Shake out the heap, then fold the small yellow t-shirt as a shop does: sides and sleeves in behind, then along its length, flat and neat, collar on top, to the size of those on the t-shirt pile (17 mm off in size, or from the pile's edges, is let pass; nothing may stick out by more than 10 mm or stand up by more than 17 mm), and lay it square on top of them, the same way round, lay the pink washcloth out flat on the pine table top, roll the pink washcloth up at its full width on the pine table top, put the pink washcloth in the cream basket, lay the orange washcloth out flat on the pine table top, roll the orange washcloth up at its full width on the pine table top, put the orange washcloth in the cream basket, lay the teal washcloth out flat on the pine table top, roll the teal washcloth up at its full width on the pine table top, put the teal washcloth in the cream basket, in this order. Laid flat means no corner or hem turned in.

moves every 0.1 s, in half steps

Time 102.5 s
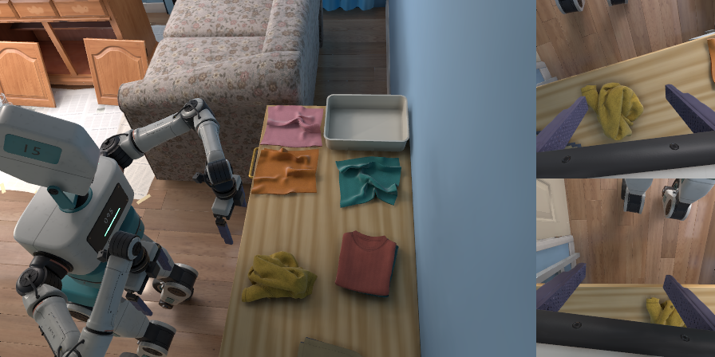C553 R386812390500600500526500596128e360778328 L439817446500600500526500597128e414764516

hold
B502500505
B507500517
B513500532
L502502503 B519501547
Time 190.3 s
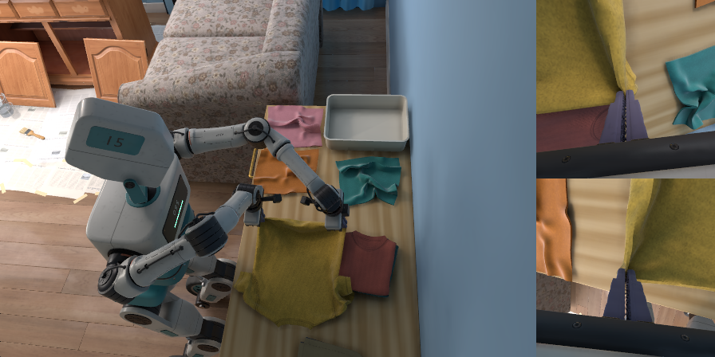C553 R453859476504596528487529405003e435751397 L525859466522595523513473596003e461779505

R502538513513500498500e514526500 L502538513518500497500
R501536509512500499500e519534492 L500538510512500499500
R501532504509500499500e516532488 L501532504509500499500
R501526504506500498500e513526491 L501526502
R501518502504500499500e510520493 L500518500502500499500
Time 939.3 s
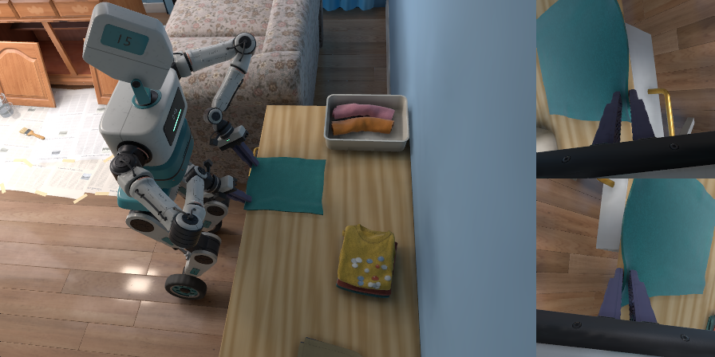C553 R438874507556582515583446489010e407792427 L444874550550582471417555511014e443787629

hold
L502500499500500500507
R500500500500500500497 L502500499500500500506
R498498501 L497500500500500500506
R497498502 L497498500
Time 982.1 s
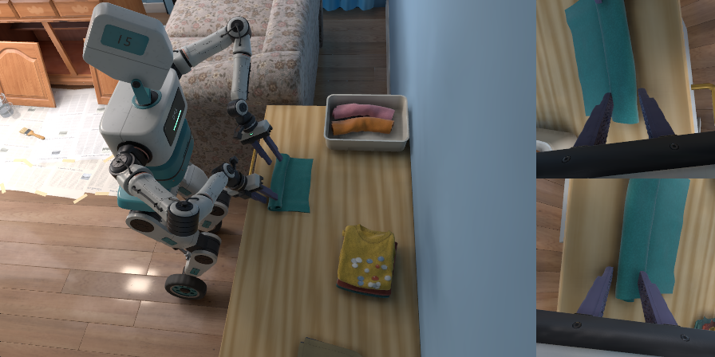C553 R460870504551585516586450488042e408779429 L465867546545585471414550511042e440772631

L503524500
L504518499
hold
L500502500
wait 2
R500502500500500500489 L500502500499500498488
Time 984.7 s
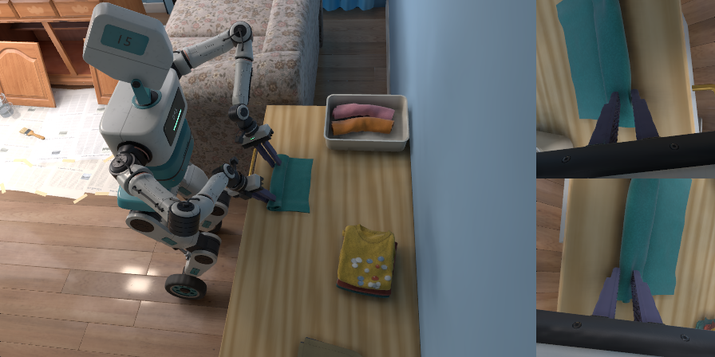C553 R460872505552584516586450489019e409780430 L466872546545584471414550512019e441776630

R500500500
hold
hold
hold
R500502500501500502495 L500502500500498500495
hold
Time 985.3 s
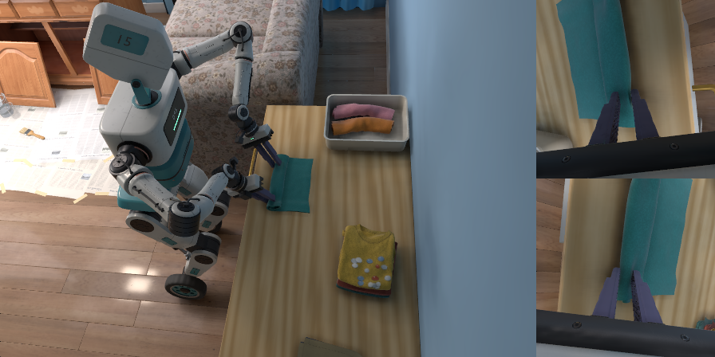C553 R460872505551584516586450488019e409780429 L466872546545584472414550511019e441776630

R502502499500500500495 L500502500500500500495
R502504499 L500502500
R500504500501500502495
L502502499498500501495
hold
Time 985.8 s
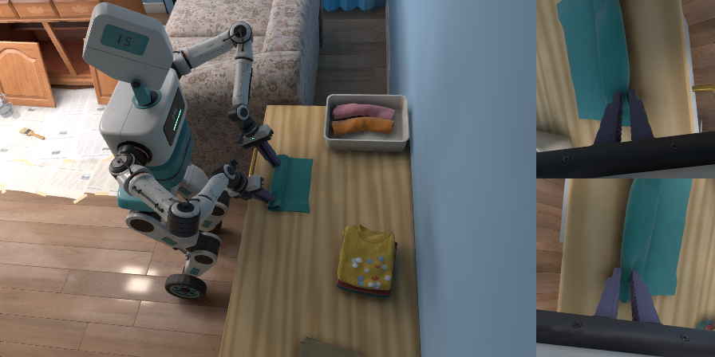C553 R460872505551584516586450488016e409780429 L466872546545584471414550511012e441776630

L500502500500500500497
hold
R500502500500500500495 L500502500500500500497
hold
hold
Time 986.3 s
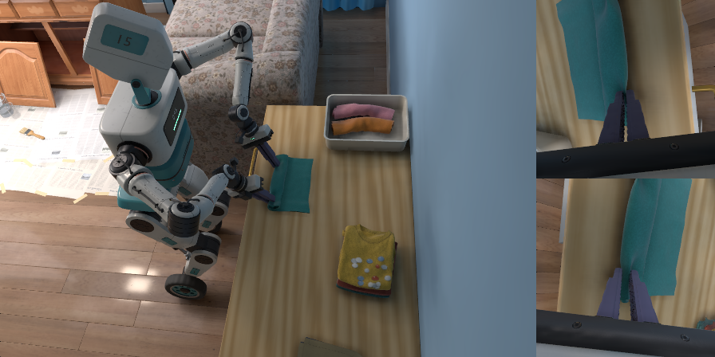C553 R460872505551584516586450488013e409780429 L466872546545584471414550511005e441777630

R494500499499500506500 L498498501501500504500
R490498500500500510496 L494494502503500510497e498476494
R484496502502500516504 L487492502503500515500
R478496501501500522500 L481492504504500519500
R481492501503500528500 L481490504504500527500e493480505
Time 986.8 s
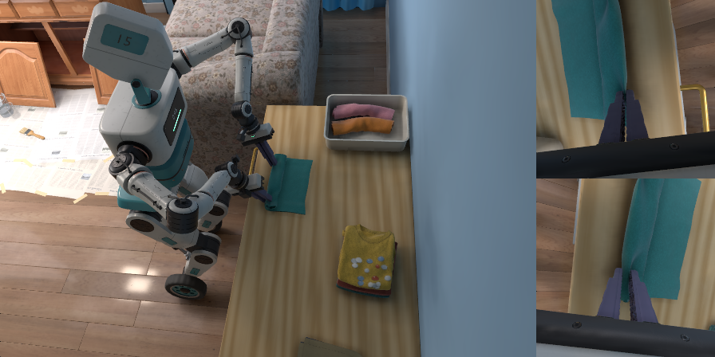C553 R457871505539590517592462488012e409776430 L463870547534590473408538512004e441771629

R486490500503500532500 L487488502503500532500e495490506
R493490500504500534500 L493490500503500535504e498498504
R500490500506500535500 L498492501503500535500
R504492499507500534500 L503494500503500535500
R504494499507500534500 L504494499503500535500
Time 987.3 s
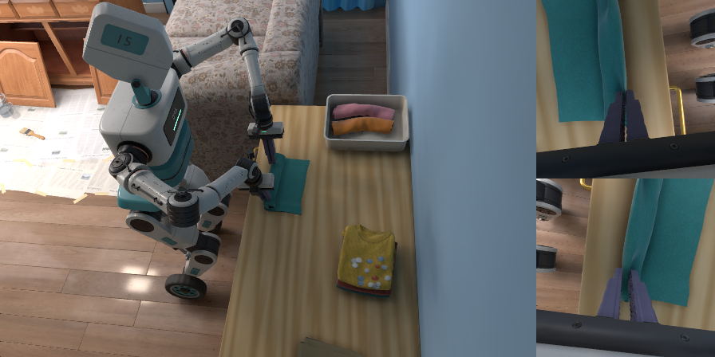C553 R456868505509597522599493487012e410772432 L462868547503597476401507513004e440771630

R504496499507500534500e519518516 L504494499500500534500
R506496501509500533500 L504496499500500534500
R506496501509500533500 L506496501500500534500
R506496498507500534500 L506496498502500533500
R506496498506500533500 L506496498503500535500
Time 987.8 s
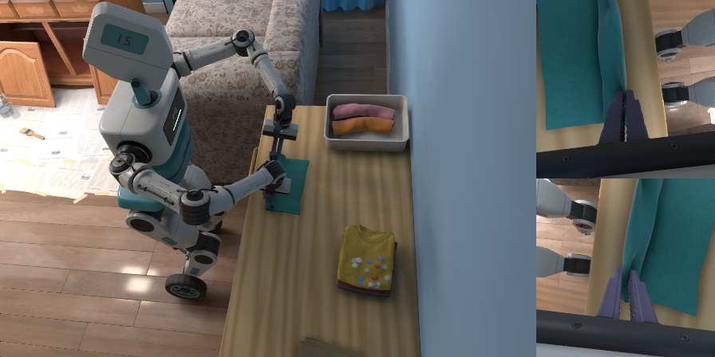C553 R458867505478593530596527487012e416779438 L464866547472593477404474512004e444780624

R504498499506500533500 L504498499503500535500
R507500500506502533500 L507498500502500533500
R510498500505502531500 L510498500502498530500
R515498497503500525500 L516498498503498525500
R519498496503500518500 L520500498503500518500
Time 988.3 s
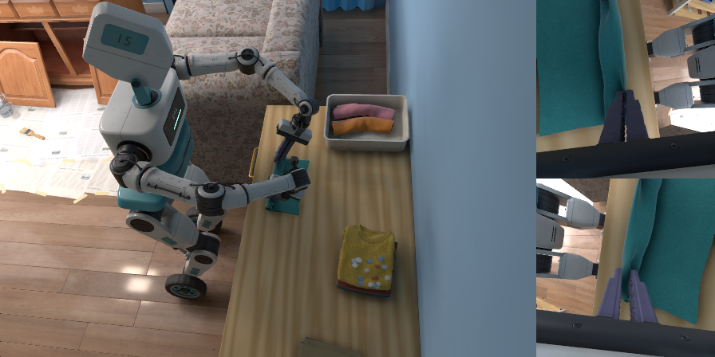C553 R461866505454582535585552489012e424789451 L467866546447582478415448511004e447790610

R523500498499500506500 L522502497502500506500
R525504497497500495500 L525502497501500494500
R528504497495498489500 L529502499501502487500
R529504496495498486500 L530504498501502484500
R531506495493498480500 L530506498503502480500
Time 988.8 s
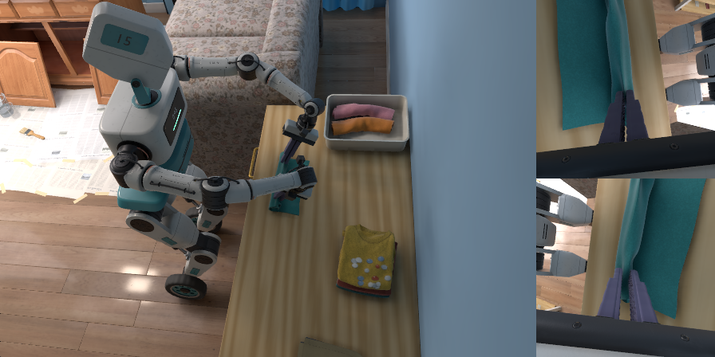C553 R468867504459585532588546488012e427790458 L474866546452585479412454512004e447791603

R531506495493498476500 L529508496503502476500
R527508496492498471500 L528510497501502470500
R523510498492500469500e483466463 L524510500498500467500
R518510497493500470500e483466466 L517510500500500468500e496464542
R513508498496500473500 L514508500499500471500
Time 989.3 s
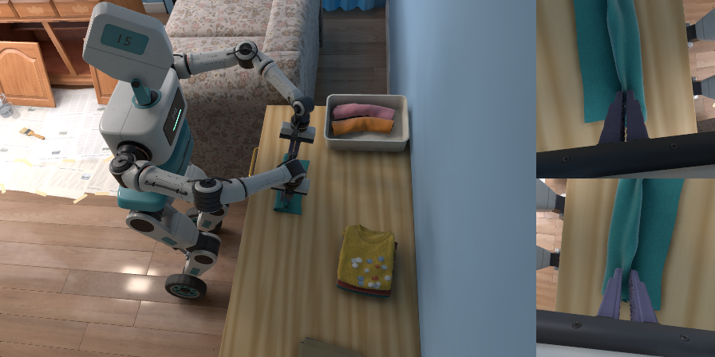C553 R474869503483595525597521487012e424783451 L480869545478595480403480513004e447784611

R510506497497500478500 L512506499499500478500
R506504498497500485500 L507506500500500486500
L503504500500500493500
R502502499499498498500
hold
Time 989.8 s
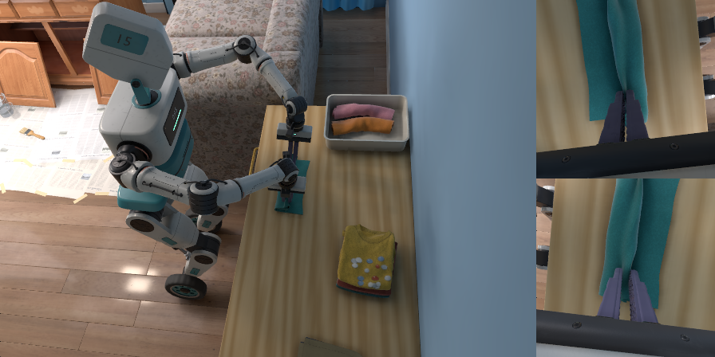C553 R475870503492597523599511487012e422780447 L481869545486597479401489513004e446781615

hold
R506500498499502496517
R510498497500502493500
R512498499499500491500
R512498499499500491500
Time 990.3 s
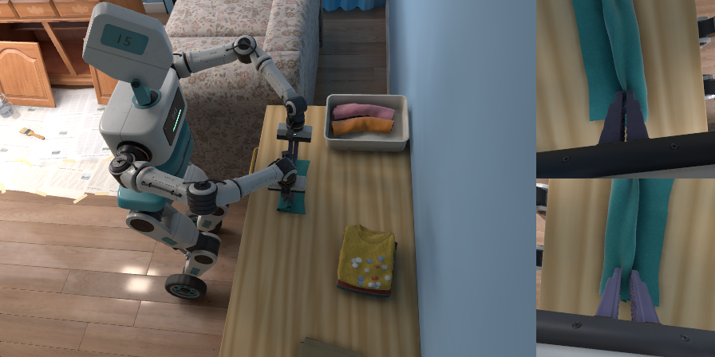C553 R477869503497597523599506487025e421779446 L481869545486597479401489513004e446781615

hold
hold
hold
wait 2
R502488499500500493500
R502474499498500487500
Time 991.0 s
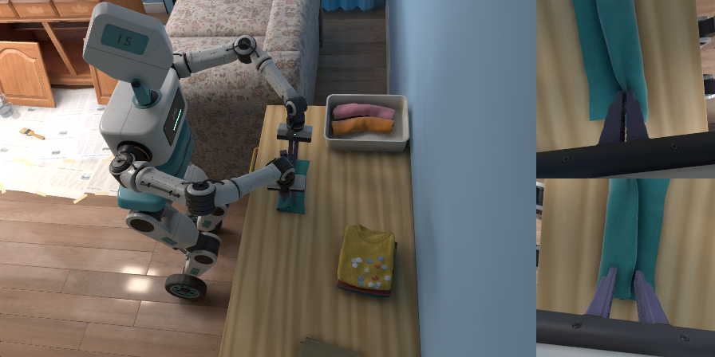C553 R478867503502597523599501486029e420778445 L481869545486597479401489513004e446781615

R500466500497500482500
R501468502498500484500
R501480502499500491500
hold
hold
hold
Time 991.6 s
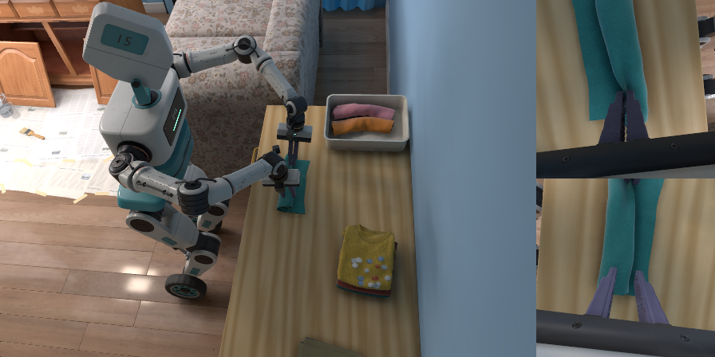C553 R478862503511597521599492486029e417772441 L481869545486597479401489513004e446781615

R494500499500500493516
R487498499498500487500
R480496502497500482500
R475496503498498477500
R474496501497498472500
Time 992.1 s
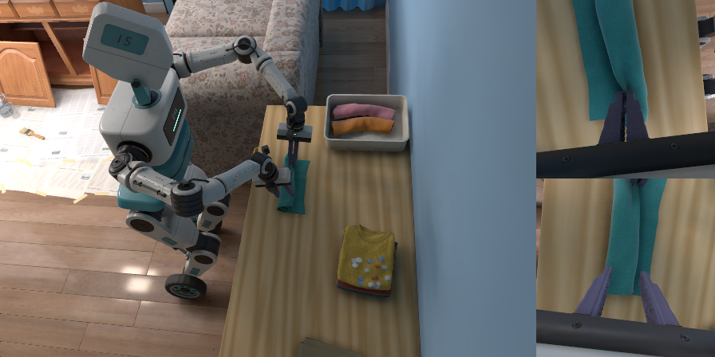C553 R475862503522596519597480487045e413768437 L481869545486597479401489513004e446781615

R474496501495500469500e477492475
R476500505496500471500e482502478
R481506504499500474500
R487518502498500480500
R488530501497500485500
